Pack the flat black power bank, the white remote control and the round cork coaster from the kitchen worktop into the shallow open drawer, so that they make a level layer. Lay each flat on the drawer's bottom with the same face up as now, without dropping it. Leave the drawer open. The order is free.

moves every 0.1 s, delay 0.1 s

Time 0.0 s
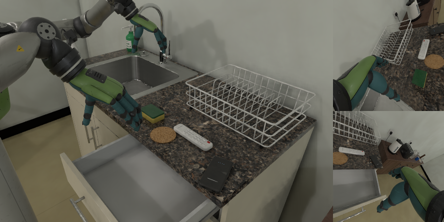C532 R467582370499600500600501502096t515488623i521606624m504606625r487607622l472604602e399555297 L481582490500600501400500498096t515512623i521394624m504394625r487393622l472396602e403573543

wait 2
Li501500500r500511501l500502501
Li502500500m501500500r500542494l502524507
Lm502500500r502564467l506554496
Lr503551448l507561468
Li501500500r502524456l505539455
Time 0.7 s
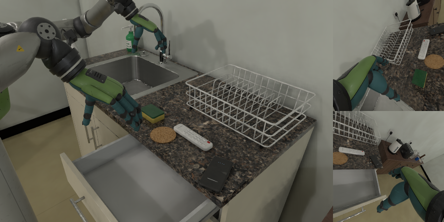C532 R467582370499600500600501502096t515488623i521606624m504606625r487607622l472604602e399555297 L481582490500600501400500498096t515512623i523395624m505394625r488437614l474423609e403573543

Lr501504479l501511465
Ll500499483
Lt500499500i500501500m500501500r500500498
R499500495 L502504495500501500500r500499496l501500497
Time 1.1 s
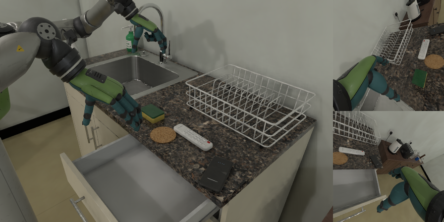C532 R467582370499600500600501502096t515488623i521606624m504606625r487607622l472604602e399555297 L481582490500600501400500498096t515512623i524395624m506394625r490461570l478461563e403573543

R498500487 L505510488500504501500i500502501r500499496
R496500477 L509518477500507502500t500496501i500502501
R495500470 L513524469500509502500t500497501i500503501
R494500467 L515529463500511503500t500496501i500504500m500505500
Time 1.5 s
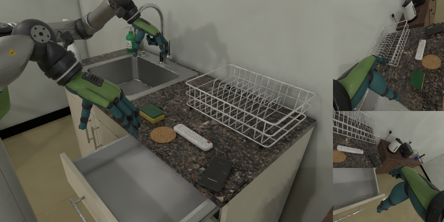C532 R466582365499600500600501502096t515488623i521606624m504606625r487607622l472604602e396556294 L483586485498600501400498504096t515510623i524396625m506395625r490460567l479461560e406574541

R494500466 L516531460500512503500t500497501i500503500
R494501466 L516532458500512503500t500495500i500504500m500505500
R494501466 L516532459500512502500t500499500i500501500m501500500
R494500466 L517533459501512502500t500491502i500504501m500504501r500500499l500500499
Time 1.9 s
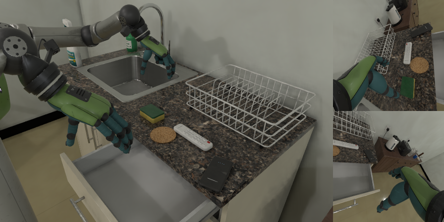C532 R464582350499600500600501502096t515488623i521606624m504606625r487607622l472604602e385559287 L490599468494600502403493521090t515506625i523401625m506399625r490460566l479461560e415580531

R494499467e475500488 L517533458501512502500t500498500i500502500m500503500r500500499e519510470
R495500472 L516532458501512503500t500497500i500504500m500505500r500499500
R496500479 L516533459501512503500t500500499m500504500r500500501
R498501487 L514535465500511502500t500498500i500503500m500505500l500500501
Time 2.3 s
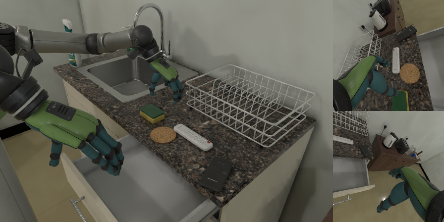C532 R461582336500600500600500502096t515488623i521606624m504606625r487607622l472604602e375560281 L497614450490599505409489539081t515501625i523405626m506403625r490460566l479461559e423585517

L510538474500508501500t500497500i500504500m500505500
L506534485500504500500m500504500
L503527494t500498500i500503500m500504500r500500499
L501515499t500498500i500502500
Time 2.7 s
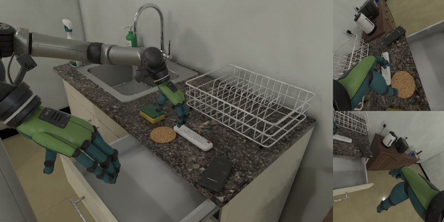C532 R461582333499600500600501502096t515488623i521606624m504606625r487607622l472604602e373560280 L502629438488599507414486550074t515498625i523410626m506409626r490460567l479461560e427591506

L500506501
Lt500498500
Lt500498500i500501500m500502500
Lt500489500i500505500m500507499r500499498l500500498
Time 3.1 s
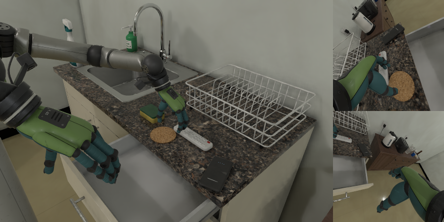C532 R461582333499600500600501502096t515488623i521606624m504606625r487607622l472604602e373560280 L502633438488599507414486550070t515496625i523411626m506411626r490460566l479461560e427593505

L501505500t500498500i500502500m500502500r500500501l501500500
L502512499t500498500i500501500m500502500r500500501
L502517499t500492499i500506499m500505499r500500499l500500499
L502517499t500500499i501500500m500502500r499500500l499500500
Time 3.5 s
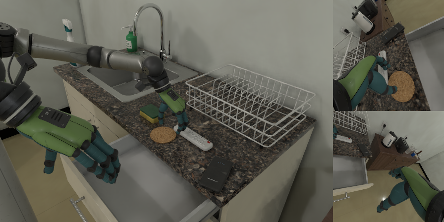C532 R461582333499600500600501502096t515488623i521606624m504606625r487607622l472604602e373560280 L502636438488599507414486550062t515491625i523414626m506415625r490460566l479461560e426594505

L502516499t500491499i500505500m500506499r500500499l500500499
L502513498t500501500i500501500m500500501r500500501l500500501
L502511498
L502510499t500503500e500500498
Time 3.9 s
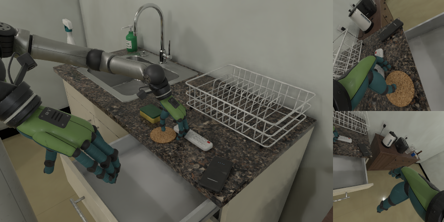C532 R461582333499600500600501502096t515488623i521606624m504606625r487607622l472604602e373560280 L503642437488599507414486550050t515485624i524419625m506421625r490460565l479461559e426597503

L501508500
hold
Lm500497500
L500504501
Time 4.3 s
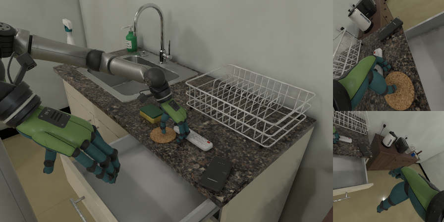C532 R460582333499600500600500502096t515488623i521606624m504606625r487607622l472604602e373560280 L504645437489599506414487550052t515488624i523420625m506421625r490460566l478461560e426597503

hold
L495503504501499501500m501497501
L487503509501497501500i501498501
L478503515501492501500
L473503518501486501500
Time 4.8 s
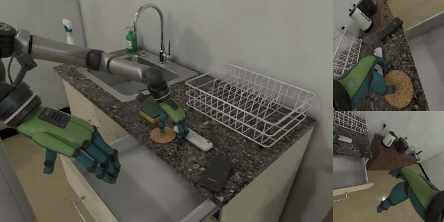C532 R461582333499600500600501502096t515488623i521606624m504606625r487607622l472604602e373560280 L502644438489599506413487548055t515488624i524418625m507417625r490460566l478461560e425598506

L472503517500483502500m500501500
L473503515500482502500i499502500m500502500
L476503512501484502500m499502500
L481503508501487502500m499502500
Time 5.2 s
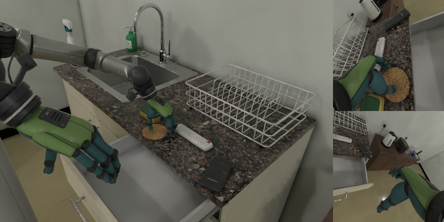C532 R461582333499600500600501502096t515488623i521606624m504606625r487607622l472604602e373560280 L490644445488599503405488527055t515488624i524417626m507417625r490460566l478461560e419600516

L489503505501492502500i499502499m499502500
Li499503499
L498503501501499501500
Li500501500
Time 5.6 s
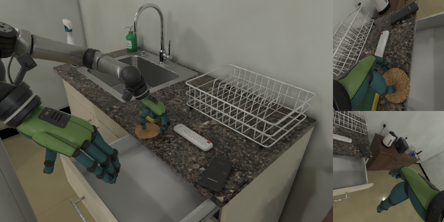C532 R461582333499600500600501502096t515488623i521606624m504606625r487607622l472604602e373560280 L486644447487599502402487515054t515488624i523419625m506419625r490460566l478461560e417601518

Li501499500
hold
L495503502
L489503502
L485503503m501500500
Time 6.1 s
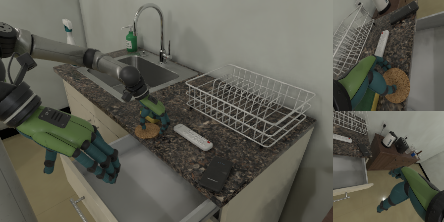C532 R461582333499600500600501502096t515488623i521606624m504606625r487607622l472604602e373560280 L485644447487599502402487515054t515488624i524419625m506419625r490460566l478461560e416601519

L484503503m501500501
L485503502i499501501
L485503502
L490498502501502503500e499495505
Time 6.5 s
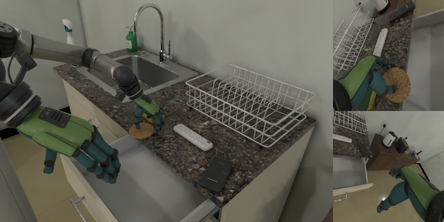C532 R461582333499600500600501502096t515488623i521606624m504606625r487607622l472604602e373560280 L479644448488599502402488515054t515488624i524419625m507418625r490460566l478461560e414602522

L499490501503507504500t500499500
L503486498506513506500t500496500m499502499
L499488494508519508500t500489499i500504499m499506498r500500498l501500498
L494491491510525510500t500498500i501503499m500504499r500500501l501500500
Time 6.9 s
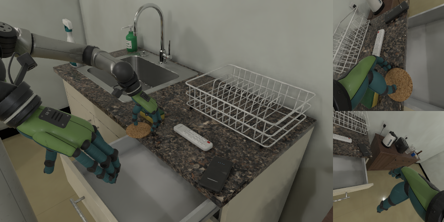C532 R461582333499600500600501502096t515488623i521606624m504606625r487607622l472604602e373560280 L477641448483598509405481524052t515487624i523419626m507419626r490460566l478461560e416598522

L491494489512528510500t500495500i500503500m500503500r500500501
L488496487512529510500t501488498i500507499m500506499r500500498l500500499
L487498487512529509500t500501500i500501500m500500501r499500500l500500501
L488499487512528509500t500494500i500504500m500504500r500500499l500500499
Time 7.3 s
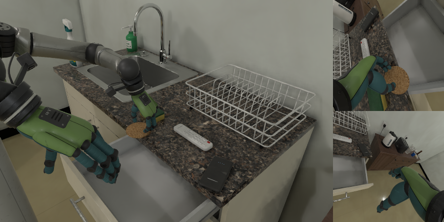C532 R461582333499600500600501502096t515488623i521606624m504606625r487607622l472604602e373560280 L473638445477592533425462554039t515478624i523424625m506425625r490460566l479461559e423593514

L487500485512528509500t499503501i500501501m500501501r500500501l500500501
R500500499 L486502484512528509500t500498500i500504500m500504500
L486503485513527508500t500501500i500502500m500501500r500500501e512491473
L489508486512525508500t501492499i500504499m500504499r500500499l500500499
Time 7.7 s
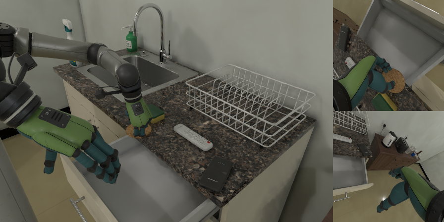C532 R461582333499600500600501502096t515488623i521606624m504606625r487607622l472604602e373560280 L468638439485580557459442571033t515476624i523428625m506428625r490460565l479461559e428591503

L492513489511524507500t500499500i500502500m500502500r500500501l501500500
L495520492510523507500t500496500i500503500m500503500r500499500
L499525496510520506500t501486496i499508498m500508498r500499498l500500498
L502521504507515504500t500499500i500501500m500501500r500500501l500500501
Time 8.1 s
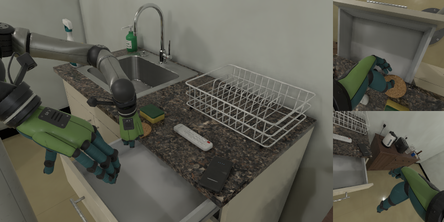C532 R461582333499600500600501502096t515488623i521606624m504606625r487607622l472604602e373560280 L465643435501568573493427568027t516473624i523431625m506431625r490460566l479461559e432590492

L502511513504510503500t500492498i500504499m500505499r500500499l500500499
L503503518502505502500t499510503i501497502m500497502r500500501l500500501
L503500517501503501500
L502499512501502500500i500497501
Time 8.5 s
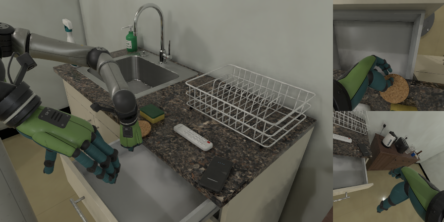C532 R461582333499600500600501502096t515488623i521606624m504606625r487607622l472604602e373560280 L466648440511562578508422562016t516466623i523435625m506435624r490459565l479461559e432591492

Lt500503500
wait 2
Lt500499500i500501500m500501500
L501499501t500497500i500502500m500502500
L502498502t500493499i500504499m500504499r500500499l501500499
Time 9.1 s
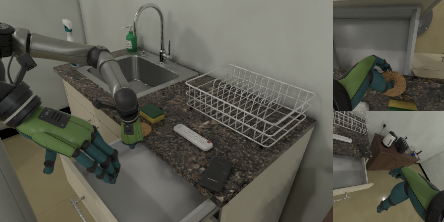C532 R461582333499600500600501502096t515488623i521606624m504606625r487607622l472604602e372560280 L467648443512561578509421561026t515474624i523432626m506433626r490459566l478461559e431590494

L501495501t500496500i500504500m500504500r500500501l501500500
L500492499t500498499i500502499m500502499r500501500
L500488499t500495499i500503500m500504499r500500498l500500499
L500486500t500494498i500503499r500500497l500500497
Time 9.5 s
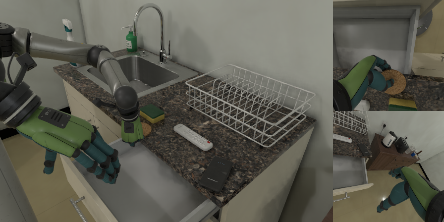C532 R461582333499600500600501502096t515488623i521606624m504606625r487607622l472604602e372560280 L467646443512562578509421561018t515469624i523436625m506436625r490460566l479461559e431590494

L500486502t501492498i500504499m500504498r500500497
L500486504t500503502i500500501m500500501r500500502l500500502
L501486506t500502502i500501501m500503501
L501487507t499502502i500502501
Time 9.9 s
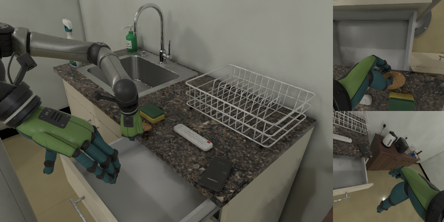C532 R461582333499600500600501502096t515488623i521606624m504606625r487607622l472604602e373560280 L467640444512562578509421561008t516463622i523440624m506440624r490460563l479461557e432587495

L501492504t500497500i500505500m500505500
Li500501500m500501500
Lt501493498i500503499m500503499r500500499l500500499
Lt501489497i499505498m500505498r500500497l501500497
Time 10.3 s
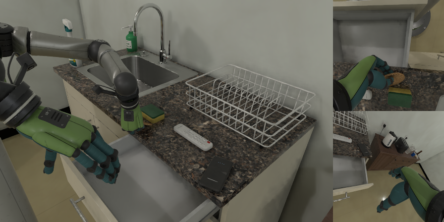C532 R461582333499600500600501502096t515488623i521606624m504606625r487607622l472604602e373560280 L467636445512562578509421561006t515464624i523442625m506443625r490460566l479461560e432585497

hold
L500499500r500500497l501499497
L500492499i499505499m499505498r500500497l501500498e502492500
L499485497t500492497l500500498e504483499
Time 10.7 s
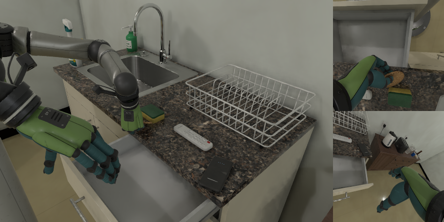C532 R461582333499600500600501502096t515488623i521606624m504606625r487607622l472604602e373560280 L467636446512561578509421561002t516461624i523443625m507444625r490460563l479461557e432585497

L499480494t500491497r500500497l500500498e505477497
L499480492l500500498e505477495
L499487494r500499497l500499498e503485496
hold
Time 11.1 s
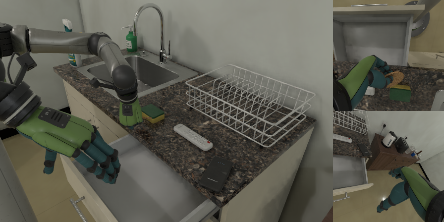C532 R461582333499600500600501502096t515488623i521606624m504606625r487607622l472604602e373560280 L467628443512561578509421561002t515461624i523444625m506444625r490460560l479460554e434576496

hold
Lr499499498l500499498
L499500499
L493500494
L486500486r500498499e502494493
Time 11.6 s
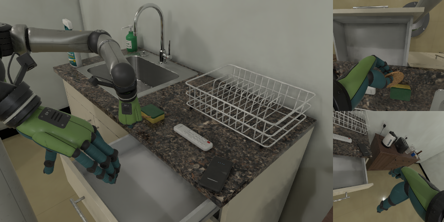C532 R461582333499600500600501502096t515488623i521606624m504606625r487607622l472604602e373560280 L467627443512561578509421561002t515461624i523444625m506444625r490458556l478459551e434575495

L478500477499497500500e504490487
L474501472499492501500e504496483
L478502474498487501500
L484502477497484500500
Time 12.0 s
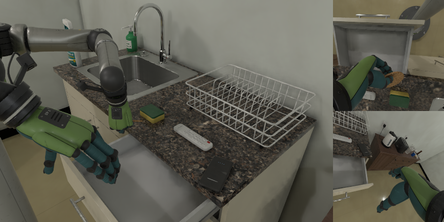C532 R461582333499600500600501502096t515488623i521606624m504606625r487607622l472604602e373560280 L458628434508562578506422562002t515461624i523444625m506444625r490457556l478459551e435573490

L490502483497483500500
L494502486497483500500
L496507488497482499500
L496513489497482499500
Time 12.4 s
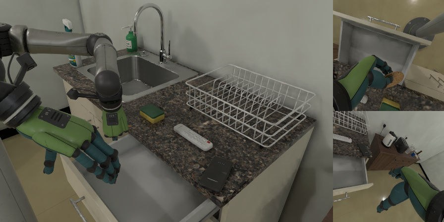C532 R461582333499600500600501502096t515488623i521606624m504606625r487607622l472604602e373560280 L452629425488566575490425565002t515461624i523444625m506444625r490457556l478459551e436576486

L496525490497483499500
L497537492497485499500
L499546496498488499500e496522500
L500550499498492499500
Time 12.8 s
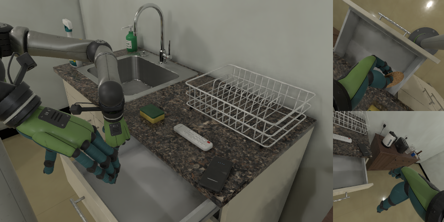C532 R461582333499600500600501502096t515488623i521606624m504606625r487607622l472604602e373560280 L450640421471569566472428563002t515461624i523444625m506444625r490457556l478459551e435583485

L500551500499494500500
L500547500499495500500
L501539500499496499500
L501530500499497499500
